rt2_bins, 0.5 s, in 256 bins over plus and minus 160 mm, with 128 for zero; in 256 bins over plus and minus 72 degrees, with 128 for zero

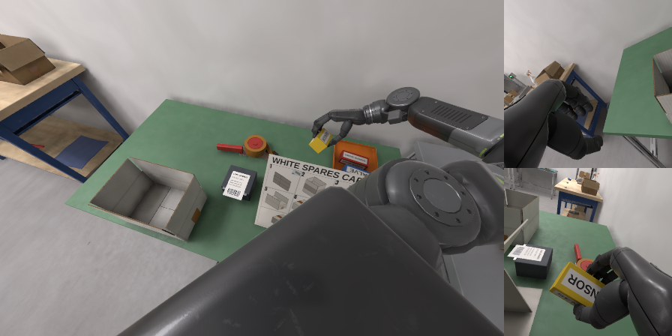R 250 -470 239, 6 47 -88, 90 35 25, 40, tips 15 19 124, 20 74 125, 4 74 125, -13 73 121, -28 71 109. L 421 417 336, 32 -11 -94, -88 32 -34, 40, tips 15 -20 125, 21 -74 125, 4 -75 125, -12 -74 121, -27 -77 109. Base. Head -34 57. Camera 47 -39 676, 46 -30 -84, -55 -83 0

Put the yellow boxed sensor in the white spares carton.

0 195 198 130 127 123 155 187 128 128 128 128 128 128 128 128 128 128 128 128 128 128 128 128 128 128 128 128 128 150 128 128 128 128 128 128 128 128 128 128 128 128 128 128 128 128 128 128 128 128
